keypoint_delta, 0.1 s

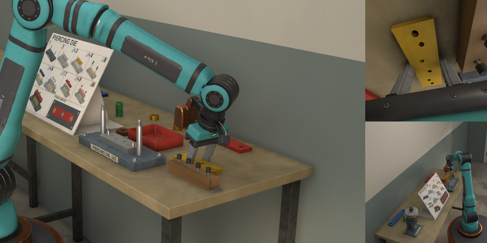R 61 574 1591, -21 94 27, -78 0 -62, 50. Base. Camera 590, 1 28 96, 100 -3 0

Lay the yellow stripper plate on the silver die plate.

R491463504491501494507501507 B500500500
